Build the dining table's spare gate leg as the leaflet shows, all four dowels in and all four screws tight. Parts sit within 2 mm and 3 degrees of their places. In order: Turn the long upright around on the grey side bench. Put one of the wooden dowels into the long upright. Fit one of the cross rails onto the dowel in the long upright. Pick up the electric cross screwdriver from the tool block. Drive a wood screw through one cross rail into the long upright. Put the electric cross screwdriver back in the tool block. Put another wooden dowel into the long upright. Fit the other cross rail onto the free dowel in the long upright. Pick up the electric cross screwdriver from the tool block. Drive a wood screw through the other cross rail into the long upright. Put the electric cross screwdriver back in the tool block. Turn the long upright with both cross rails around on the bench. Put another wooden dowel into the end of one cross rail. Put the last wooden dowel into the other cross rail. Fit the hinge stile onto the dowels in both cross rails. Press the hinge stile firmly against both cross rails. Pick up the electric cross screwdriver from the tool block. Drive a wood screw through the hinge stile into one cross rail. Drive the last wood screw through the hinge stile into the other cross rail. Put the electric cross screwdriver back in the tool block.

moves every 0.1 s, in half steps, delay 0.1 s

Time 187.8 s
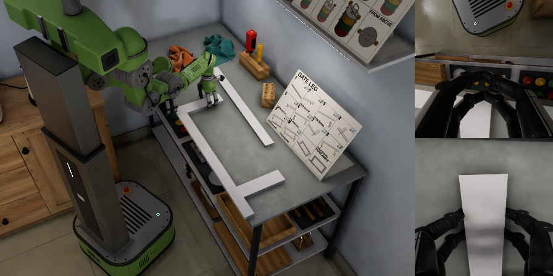C547 R496865656502600501544500410053t519467646i518535646m482535646r482467645e455784592 L449865637507598481457521588000t518502644i518494645m482496645r482504646e373797622

L525486509
hold
hold
L521488508
R479512489 L520488506
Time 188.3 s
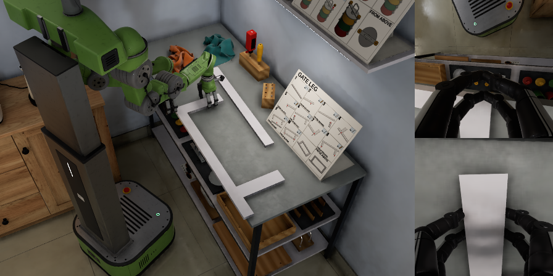C547 R496865656502600501544500410053t519467646i518535646m482535646r482467645e455784592 L449865637507598481457520588000t518502644i518494645m482496645r482504646e373797622

R483508491 L515490505
R486506491 L511492503
R490504493 L506494500
R493500496 L500496497
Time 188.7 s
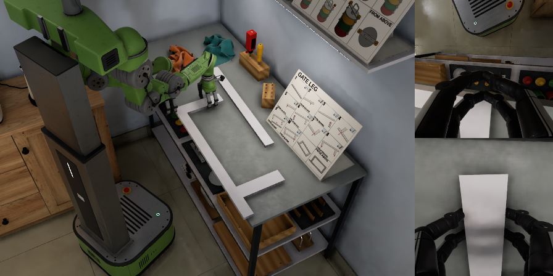C547 R496865656501600500544500410053t519467646i518535646m482535646r482467645e455784592 L449865637508598481457521588000t518502644i518494645m482496645r482504646e372797622

R496498496 L492496494
R497498497 L485492492t500459463i500552441m500553439r500447437
R500496497 L481476491t500474480i500540466m500541464r500458463
Rt500536486i500449476m500448475r500550476 L479458489t500507499i500506494m500507493r500491492
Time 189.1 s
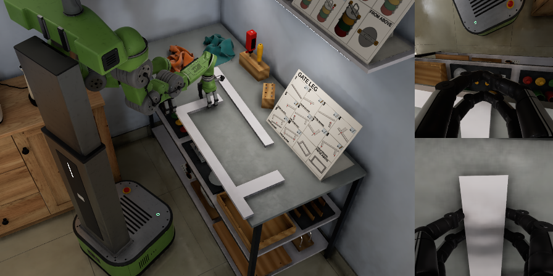C547 R496865656500600500544500410053t519467645i518535646m482535646r482467645e455784593 L448864637509598481457521588000t518502644i518494645m482496645r482504646e370797621

R499498499t500513497i500480496m500480496r500519496 L488436492t500542503i500463502m500462502r500536501
Rt500499500i500500501m500500501r500500501 L493422496t500543502i500457502m500457501r500543501
Rt500499500i500501500m500501500r500499500 L497422497
R499496499t500499500i500501500m500501500r500499500 L497438500m500480499
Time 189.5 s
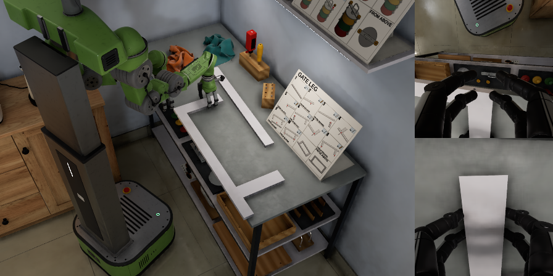C547 R496865656500600500544500410057t519465646i518537647m482537647r482465646e456783593 L445849635510598481457521588061t518541647i518464647m482464647r482535648e366792620

R499480499t500499500i500501500m500501500r500499500 L500464500
R497458497t500495500i500504500m500504500r500495500 L499486499
R493436496t500488500i500512500m500511500r500488500
R489424494i500510500m500510500
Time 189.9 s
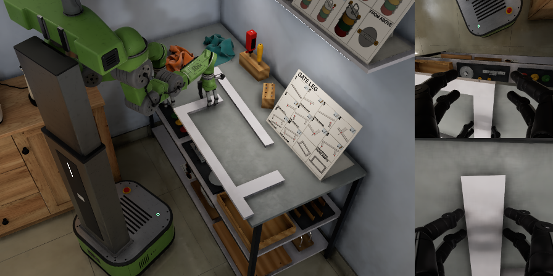C547 R496861656500600500544500410060t519463646i518539647m482539647r482463646e455782592 L445843635510598481457521588079t518548646i518453646m482453646r482547647e367790620

R485418492t500493501i500506500m500506500r500493500
R482418492
R483430491
R486446494e493482496
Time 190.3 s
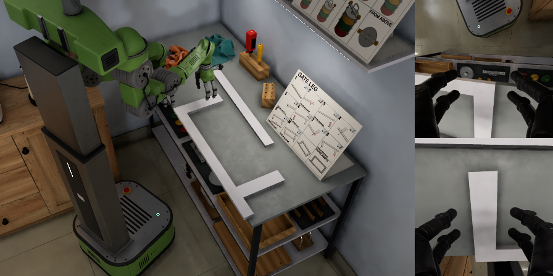C547 R493845654501600500544500410080t519452647i518548647m482548647r482453646e452777588 L445843635509598481457521588079t518548646i518453646m482452646r482548647e367790620

R492470497e497492500
R496488498e500498503
hold
hold
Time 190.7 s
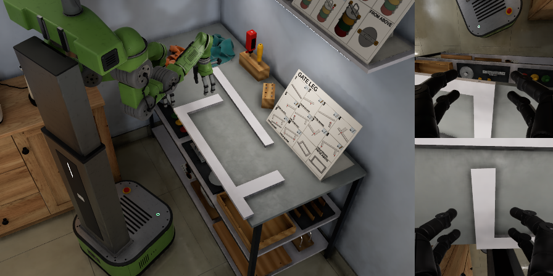C547 R492837654500600500544500410080t519452647i518548647m482548647r482453646e451775588 L445843635509598481457521588079t518548646i518453646m482452646r482548647e367790620

hold
B501498494
B503496484
B506492472
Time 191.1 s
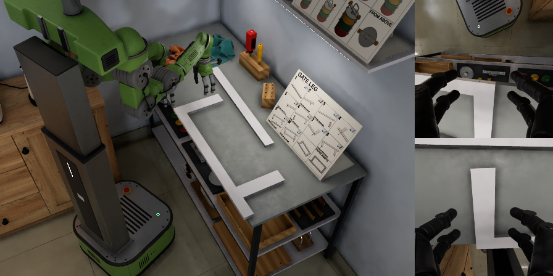C547 R492837653500600500543500410080t519452647i518548647m482548647r482453646e452775587 L445843635509598481458521588079t518548646i518453646m482452646r482548647e368790620

B508488460
B510485449
B512483440
B513480433
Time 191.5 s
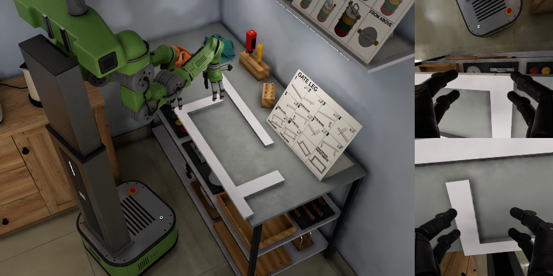C547 R509837637500600499531499405080t519452647i518548647m482548647r482453646e462775575 L460843625507598480469521593079t518548646i518453646m482452646r482548647e383790620

B514478426
B514477422
B515476419
B515476419
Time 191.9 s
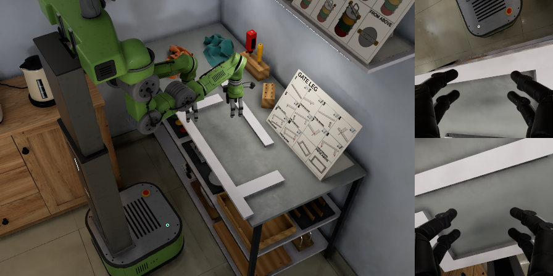C547 R529837609500600500513500401080t519452647i518548647m482548647r482453646e470775560 L479843607503598479487521597079t518548646i518453646m482452646r482548647e400790617

B515476420
B514477423
B514478428
B512481435
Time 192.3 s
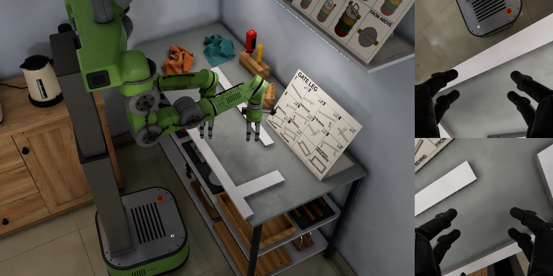C547 R548837566500600500487500401080t519452647i518548647m482548647r482453646e478775531 L498843577497598479513521597079t518548646i518453646m482452646r482548647e427790606

B511484443
B509486452
B507489463
B505493475
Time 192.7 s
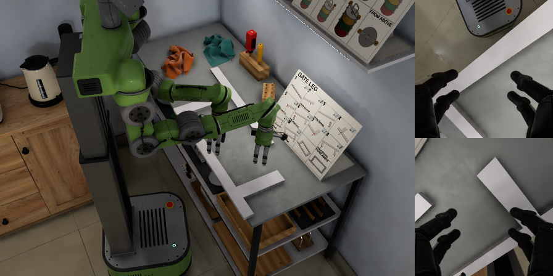C547 R553837541500600500473500404080t519452647i518548647m482548647r482453646e478775519 L505843558494598480527521594079t518548646i518453646m482452646r482548647e437790599

B503497487
hold
hold
hold
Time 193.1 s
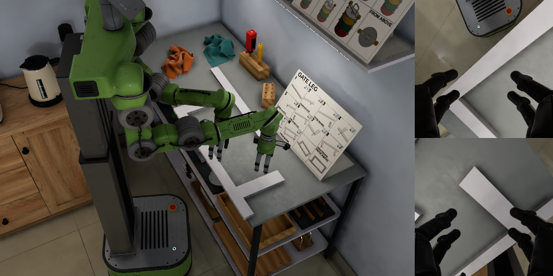C547 R554837532500600500468500405080t519452647i518548647m482548647r482453646e478775514 L507843552493598480531521593079t518548646i518453646m482452646r482548647e441790596

hold
hold
R499498496500498500500m500501500r500499500 L503498500500498500500
R498494483500488494500t500495500i500505500m500505500r500494500 L521496513496486501500t500503500i500497500m500497500r500503500
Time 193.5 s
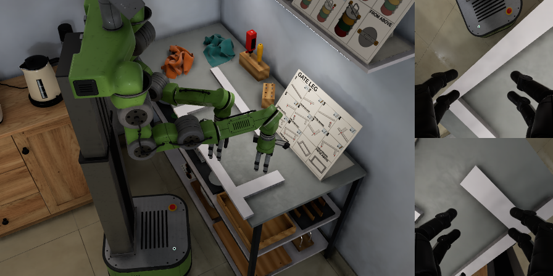C547 R553837533500600500468500405080t519452647i518548647m482548647r482453646e479775514 L507843552493598480531521593079t518548646i518453646m482452646r482548647e441790596

R497488465502474487500 L542494527490472501500
R496484446504460480500 L565492540486460502500t500502500
R497482432502450476500m500502500 L580488551483450502500
R496480425502444473500 L590486558480442502500
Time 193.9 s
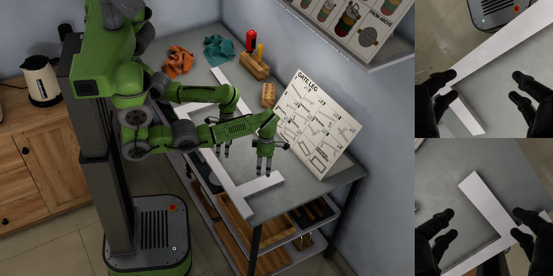C547 R554835526508600502485503401089t519447647i518552647m482552647r482447646e473777510 L516842557496596473514527595084t518551647i518450646m482450646r482550647e445790597

R497480423502444473500 L588488562480440502500
R498480425502444473500 L578488572480440502500
R498482428501446475500 L568488582480440502500
R498484439499454479500 L552488591479440501500
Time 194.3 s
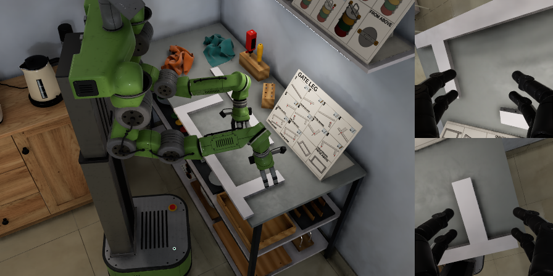C547 R554831508527596512531504405090t519447647i518552647m482553647r482447646e460784502 L536839572509591459469542585084t518550646i518450646m482450646r482550647e453789602

R496486452499464484500 L543488596479440501500
R497492473500480492500 L536488600477440502500
L533488603476440501500
L529488604476440501500
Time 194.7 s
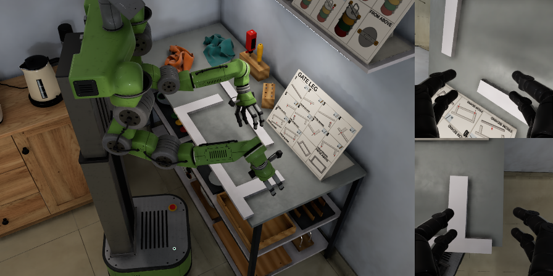C547 R554829500532593519551500414090t519447647i518553647m482553647r482447646e459785500 L546837592527583452437553556084t518550646i518450646m482450646r482550647e453789608

L523488604476442501500
L518488607475444499500
L515488607475442499500
L512488607475442499500
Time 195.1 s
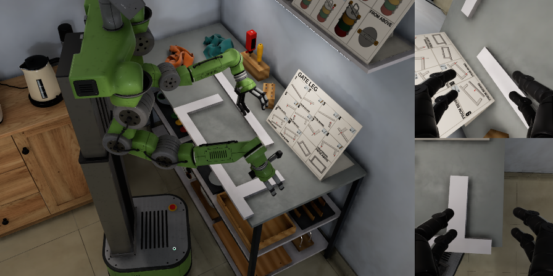C547 R554829500532593519550500414090t519447647i518553647m482553647r482447646e459785500 L551835612544575452422559521084t518550646i518450646m482450646r482550647e452789612

L509488606475442496500
L502488608473444495500
L498488609472444493500
L496488610471442492500
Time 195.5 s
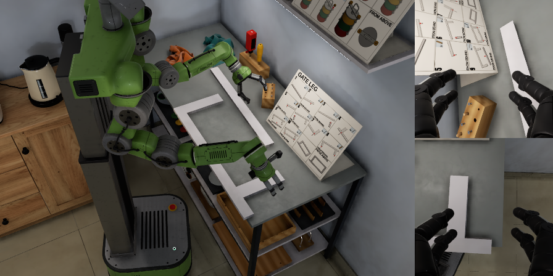C547 R554829500532593519550500414090t519447647i518553647m482553647r482447646e459785500 L553832638566564462425559471084t518550646i518450646m482450646r482550647e449790617

L495490609471442492500
L491488607471444492500
L486488606471446489500
L481488605471444486500
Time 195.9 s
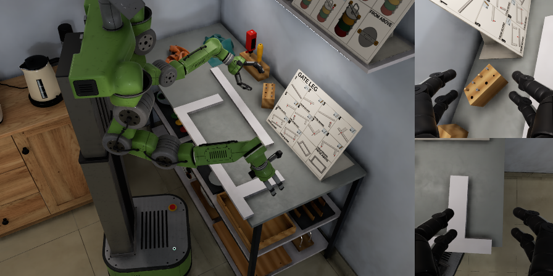C547 R554829501532593519550500414090t519447647i518553647m482553647r482447646e459785500 L552829662582553479449552432084t518550646i518450646m482450646r482550647e446791621

L478488605469444485500
L474488604471446483500
L472488602472446482500
L467488599471446481500
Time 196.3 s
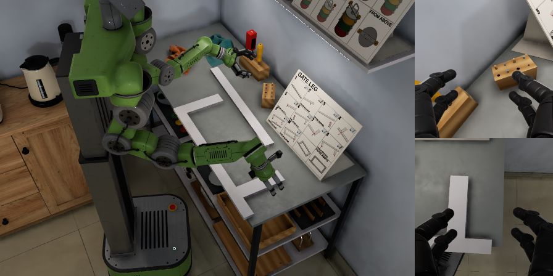C547 R554829501532593519550500414090t519447647i518553647m482553647r482447646e459785500 L548827685591541502485537408084t518550646i518450646m482450646r482550647e444793623

L461486596471446478500
L454488595473446476500
L454490592474448475500
L466496584478454477500
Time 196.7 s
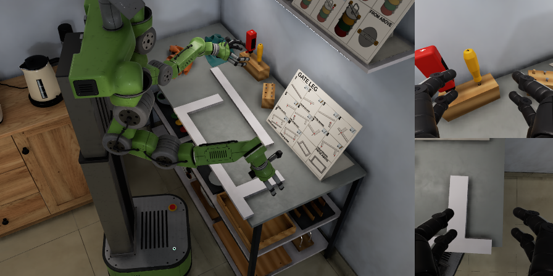C547 R554829501532593519550500414090t519447647i518553647m482553647r482447646e459785500 L541824704591532526521519404084t518550646i518450646m482450646r482550647e442793623

L485502572484462482500
L504510554489476488500
L516512535495486494500
L512510516
